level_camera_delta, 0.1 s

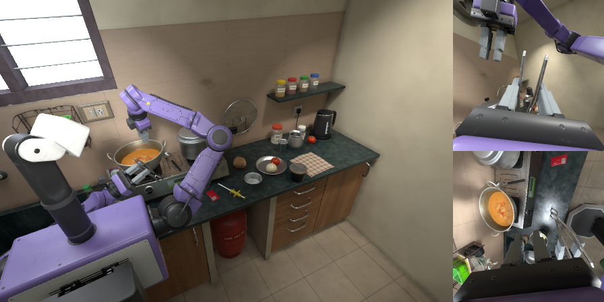R -380 446 817, -19 93 33, 63 37 -68, 22. L -375 544 720, 77 -39 50, 63 37 -68, 39. Base. Camera 974, -3 55 83, 100 5 0

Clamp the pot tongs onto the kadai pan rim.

R500498496500500500500 L500498496500500500490 B542501540
